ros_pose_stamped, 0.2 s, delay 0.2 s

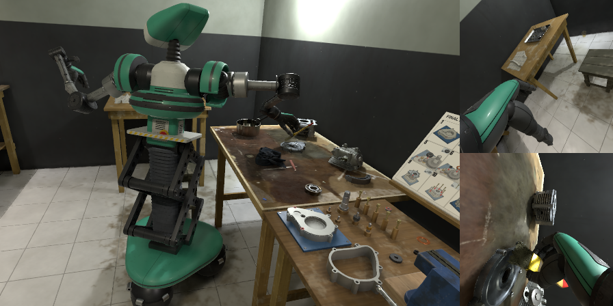R 428 -551 76, -26 -70 -67, 94 -35 1, 37, tips 15 20 124, 21 71 125, 5 72 125, -12 66 122, -28 67 109. L 242 677 227, 0 0 -100, -100 0 0, 96, tips 15 12 123, 21 -106 124, 4 -106 125, -13 -107 122, -28 -104 102. Base. Camera -1135 -585 581, 89 22 -39, 27 -96 6
right_pose: {position: {x: 0.4276, y: -0.5508, z: 0.0759}, orientation: {x: 0.752, y: 0.518, z: -0.334, w: 0.235}}
right_gripper: {position: 0.0367}
right_thumb: {thumb_x: 0.0149, thumb_y: 0.0197, thumb_z: 0.1245}
right_index: {index_x: 0.0207, index_y: 0.0711, index_z: 0.1250}
right_middle: {middle_x: 0.0045, middle_y: 0.0716, middle_z: 0.1250}
right_ring: {ring_x: -0.0124, ring_y: 0.0659, ring_z: 0.1219}
right_little: {little_x: -0.0277, little_y: 0.0675, little_z: 0.1093}
left_pose: {position: {x: 0.2421, y: 0.6773, z: 0.2270}, orientation: {x: -0.707, y: 0.707, z: 0.000, w: 0.000}}
left_gripper: {position: 0.0960}
left_thumb: {thumb_x: 0.0150, thumb_y: 0.0120, thumb_z: 0.1231}
left_index: {index_x: 0.0211, index_y: -0.1057, index_z: 0.1242}
left_middle: {middle_x: 0.0040, middle_y: -0.1062, middle_z: 0.1253}
left_ring: {ring_x: -0.0126, ring_y: -0.1069, ring_z: 0.1215}
left_little: {little_x: -0.0281, little_y: -0.1044, little_z: 0.1022}
base: {forward: 0.0000, left: 0.0000, turn_left: 0.000}

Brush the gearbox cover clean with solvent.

right_pose: {position: {x: 0.4165, y: -0.5874, z: 0.0519}, orientation: {x: 0.753, y: 0.519, z: -0.331, w: 0.231}}
right_gripper: {position: 0.0222}
right_thumb: {thumb_x: 0.0171, thumb_y: 0.0586, thumb_z: 0.1106}
right_index: {index_x: 0.0203, index_y: 0.0483, index_z: 0.1173}
right_middle: {middle_x: 0.0041, middle_y: 0.0575, middle_z: 0.1199}
right_ring: {ring_x: -0.0124, ring_y: 0.0609, ring_z: 0.1209}
right_little: {little_x: -0.0276, little_y: 0.0674, little_z: 0.1093}
left_pose: {position: {x: 0.2420, y: 0.6772, z: 0.2271}, orientation: {x: -0.707, y: 0.707, z: -0.001, w: 0.000}}
base: {forward: 0.0001, left: 0.0001, turn_left: 0.000}
